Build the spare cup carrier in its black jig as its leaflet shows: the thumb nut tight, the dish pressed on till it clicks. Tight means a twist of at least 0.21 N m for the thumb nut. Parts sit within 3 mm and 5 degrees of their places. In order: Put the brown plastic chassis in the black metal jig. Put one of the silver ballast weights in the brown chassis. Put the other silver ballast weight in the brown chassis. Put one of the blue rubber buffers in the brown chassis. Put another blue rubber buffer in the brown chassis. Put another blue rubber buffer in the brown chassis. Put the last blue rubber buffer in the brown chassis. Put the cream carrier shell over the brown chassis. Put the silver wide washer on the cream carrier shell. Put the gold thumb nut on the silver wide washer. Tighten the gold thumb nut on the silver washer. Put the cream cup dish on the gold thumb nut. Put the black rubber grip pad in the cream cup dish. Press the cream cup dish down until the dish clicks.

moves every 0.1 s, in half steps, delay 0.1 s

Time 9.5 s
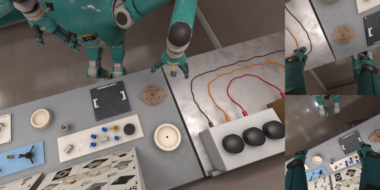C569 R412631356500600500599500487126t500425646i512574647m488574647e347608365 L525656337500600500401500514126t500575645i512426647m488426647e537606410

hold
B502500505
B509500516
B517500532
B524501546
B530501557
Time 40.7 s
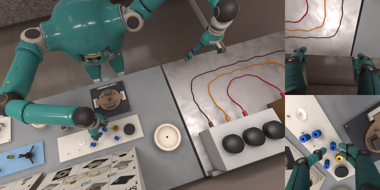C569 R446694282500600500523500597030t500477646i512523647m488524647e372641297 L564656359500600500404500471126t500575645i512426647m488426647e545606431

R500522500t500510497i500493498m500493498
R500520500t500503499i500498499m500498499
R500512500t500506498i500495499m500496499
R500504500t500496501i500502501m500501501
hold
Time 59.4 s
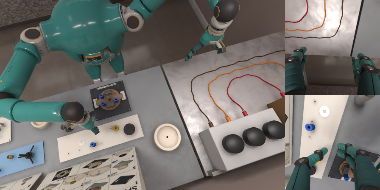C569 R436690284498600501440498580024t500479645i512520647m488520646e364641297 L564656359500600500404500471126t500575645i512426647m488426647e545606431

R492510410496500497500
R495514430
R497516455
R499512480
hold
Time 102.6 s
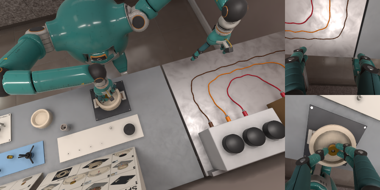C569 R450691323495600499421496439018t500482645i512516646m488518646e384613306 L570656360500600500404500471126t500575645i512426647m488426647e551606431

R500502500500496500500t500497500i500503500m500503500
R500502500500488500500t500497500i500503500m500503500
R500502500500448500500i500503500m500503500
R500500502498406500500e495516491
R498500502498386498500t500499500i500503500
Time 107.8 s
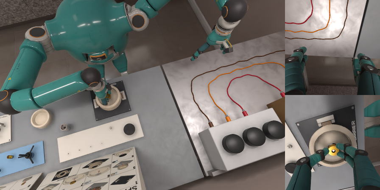C569 R449691323502600505503495600017t500484644i512517646m488518646e377636297 L570656360500600500404500471126t500575645i512426647m488426647e551605432

R502498500500614500500
R502500500500616500500e497476506
R502500500500616500500
R504498501500616500500
R504498499500616500500e507478505
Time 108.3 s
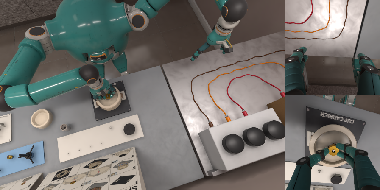C569 R449691323505600500590495543017t500484644i512517646m488518646e376630299 L570656360500600500404500471126t500575645i512426647m488426647e551605431

R504500499500616500500
R502500498500616500500e513476508
R503500496500616500500
R503500496500616500500
R503500496500616502500e517476509
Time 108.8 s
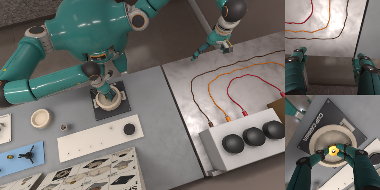C569 R449691324503600496580496440017t500483644i512516646m488518646e378624300 L570656360500600500404500471126t500575645i512426647m488426647e551605432

R503500494500616502500
R501500494500616500500
R501500494500616500500e509478509
R501500496500616502500
R501500496500616502500
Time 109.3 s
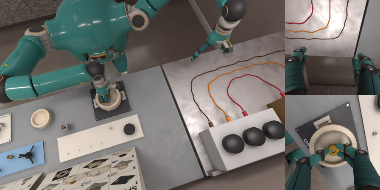C569 R450691324498600497483496402017t500483644i512516646m488518646e382618303 L570656360500600500404500471126t500575645i512426647m488426647e551605432

R499500496500606500500
R498500498500566500500
R498500498500524500500
hold
Rt500528485i500480491m500476489
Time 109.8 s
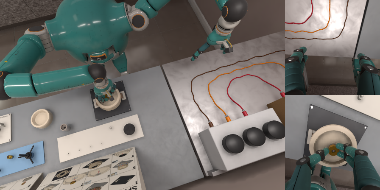C569 R450691323495600499421496439017t500483644i512516646m488518646e383616304 L570656360500600500404500471126t500575645i512426647m488426647e551605432

Rt500522490i500484494m500482493
Rt500508497i500494498m500494498
R498500500500498500500t500499500i500501500m500501500
R498500500500496500500t500498500i500502500m500502500
Rt500498500i500503500m500503500
R500500500500496502500t500498500i500503500m500503500
R500500500500488500500m500503500e504496503
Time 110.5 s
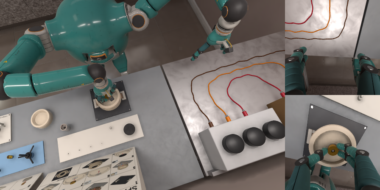C569 R450691323495600499422496437023t500480645i512519646m488520646e383616304 L570656360500600500404500471126t500575645i512426647m488426647e551605432

R500500502500450500500t500499499m500501500
R498500502500408500500i500502500m500501500
R498500502500388500500t500499500i500501500e493520491
R498500500500384500500i500501500
R500500500500382498500t500498501i500501500e487518492
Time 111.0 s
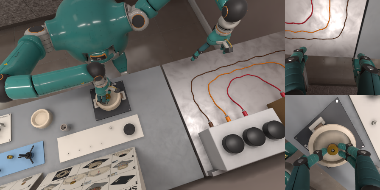C569 R450691323497600496481496402027t500478644i512521646m488522646e382618303 L570656360500600500404500471126t500575645i512426647m488426647e551605432

R498500500500384498500
R498500500498386500500i500501500
R498500500498384500500i500501500m500501500e487518494
R498500500500384500500t500499500
R500500498500384500500
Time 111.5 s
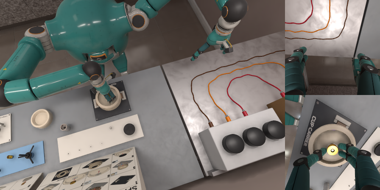C569 R449691323503600495579495439029t500476645i512523646m488523646e379624301 L570656360500600500404500471126t500575645i512426647m488426647e551605432

R500500498500384500500e491518495
R498500498500384500500
R500500498500386500500
R500500498500384500500
R502500498498384500500e501516496
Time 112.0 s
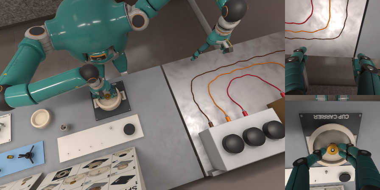C569 R449691323505600500590495543030t500476645i512523646m488523646e376630299 L570656360500600500404500471126t500575645i512426647m488426647e551605432

R502500498498384500500
R502500498500384500500
R500500498500384500500e507520495
R502500500500384500500
R502500500498384500500e514512498
